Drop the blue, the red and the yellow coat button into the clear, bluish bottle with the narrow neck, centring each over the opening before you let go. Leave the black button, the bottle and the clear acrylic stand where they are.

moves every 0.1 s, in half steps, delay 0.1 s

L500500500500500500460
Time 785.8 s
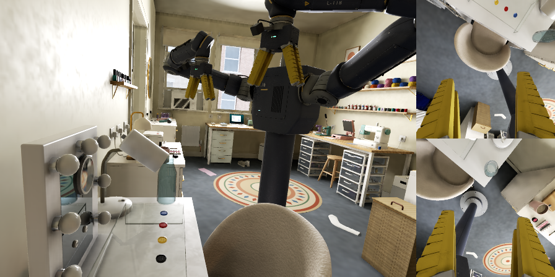C509 R491498501500600500432500574110e448451575 L547485413500600500432500573110e624440376

R494500510 L487504499500498500460
R483500526 L470510501499496502460
R469500546 L444520501501492503500
R458500563 L423528500500490504500
R450500573 L410538499502488505460
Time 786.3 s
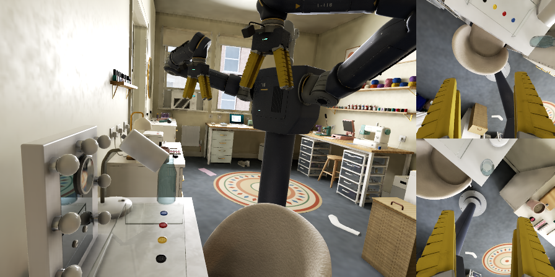C509 R485498510500600500433500574110e448451587 L536489413498600501428499570093e614440376

R445500579 L406544499502486507460
R446500577 L406550499502486507460
R450500573 L408554500499486508464
R459500561 L410560499499486508500
R468500548 L413564498502486507500
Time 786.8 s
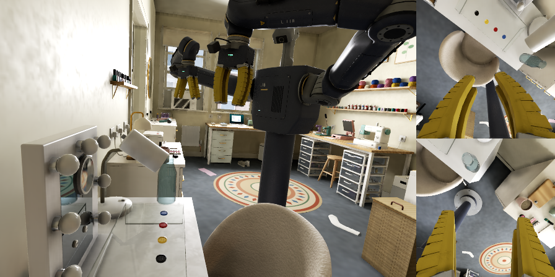C509 R472498529500600499432501574110e453453612 L512503413493600501420494560032e594447377

R479500532 L417570497502486507500
R486500520 L421574499501486509500
R492500510 L427578499501486509500
R497500503 L430582498502486507500
L434586499502484507500
